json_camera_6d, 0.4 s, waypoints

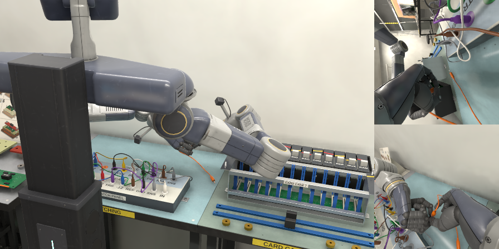R 29 71 1516, -75 66 6, -13 -24 96, 12, tips 15 28 124, 15 66 125, 7 44 74, -10 40 66, -21 39 59. L 19 100 1520, 74 47 49, -33 -38 86, 0, tips 18 -38 106, 20 -51 108, 7 -44 65, -10 -42 58, -21 -40 53. Base. Camera 787, 1 -92 -39
{"right": {"position": [0.029, 0.071, 1.516], "rotation": [-0.647, -0.714, -0.269, -0.133, -0.241, 0.961], "gripper": 0.012, "thumb": [0.015, 0.028, 0.124], "index": [0.015, 0.066, 0.125], "middle": [0.007, 0.044, 0.074], "ring": [-0.010, 0.040, 0.066], "little": [-0.021, 0.039, 0.059]}, "left": {"position": [0.019, 0.100, 1.520], "rotation": [-0.590, 0.798, 0.121, -0.332, -0.376, 0.865], "gripper": 0.000, "thumb": [0.018, -0.038, 0.106], "index": [0.020, -0.051, 0.108], "middle": [0.007, -0.044, 0.065], "ring": [-0.010, -0.042, 0.058], "little": [-0.021, -0.040, 0.053]}, "base": [0.000, 0.000, 0.000]}

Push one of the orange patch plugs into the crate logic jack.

{"right": {"position": [0.028, 0.071, 1.516], "rotation": [-0.647, -0.714, -0.269, -0.133, -0.241, 0.961], "gripper": 0.009, "thumb": [0.014, 0.032, 0.124], "index": [0.015, 0.061, 0.125], "middle": [0.007, 0.044, 0.074], "ring": [-0.010, 0.040, 0.065], "little": [-0.021, 0.039, 0.059]}, "left": {"position": [0.019, 0.100, 1.520], "rotation": [-0.590, 0.798, 0.121, -0.332, -0.376, 0.865], "gripper": 0.000, "thumb": [0.018, -0.041, 0.104], "index": [0.020, -0.048, 0.106], "middle": [0.007, -0.044, 0.065], "ring": [-0.010, -0.042, 0.058], "little": [-0.021, -0.041, 0.052]}, "base": [0.000, 0.000, 0.000]}
